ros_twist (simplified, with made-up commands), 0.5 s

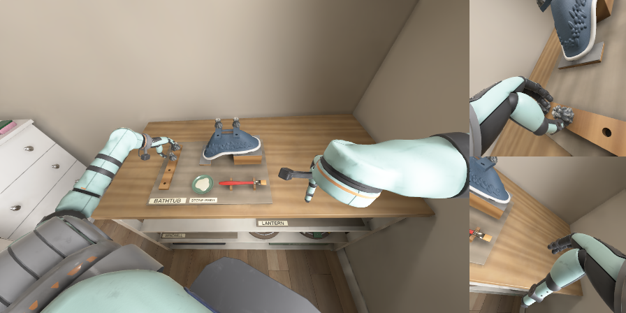R 404 -20 228, 0 0 -100, 100 0 0, 81, tips 13 -10 103, 18 89 104, 3 90 105. L 420 556 71, 9 2 -100, -98 15 -9, 35, tips 13 -15 104, 18 -63 106, 3 -63 105. Base. Head 27 42. Camera 134 40 582, 57 34 -75, 45 -89 -6

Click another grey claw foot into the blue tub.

right_twist: {linear: {x: 0.000, y: 0.000, z: 0.000}, angular: {x: 0.00, y: 0.00, z: 0.00}}
right_gripper: {position: 0.081}
right_thumb: {thumb_x: 0.000, thumb_y: 0.000, thumb_z: 0.000}
right_index: {index_x: 0.000, index_y: 0.000, index_z: 0.000}
right_middle: {middle_x: 0.000, middle_y: 0.000, middle_z: 0.000}
left_twist: {linear: {x: 0.002, y: 0.002, z: -0.041}, angular: {x: 0.00, y: 0.00, z: 0.00}}
left_gripper: {position: 0.018}
left_thumb: {thumb_x: 0.000, thumb_y: -0.014, thumb_z: 0.000}
left_index: {index_x: 0.000, index_y: 0.023, index_z: 0.000}
left_middle: {middle_x: 0.000, middle_y: 0.019, middle_z: 0.000}
cmd_vel: {linear: {x: 0.000, y: 0.000}, angular: {z: 0.000}}
head: {pan: 0.00, tilt: 0.00}
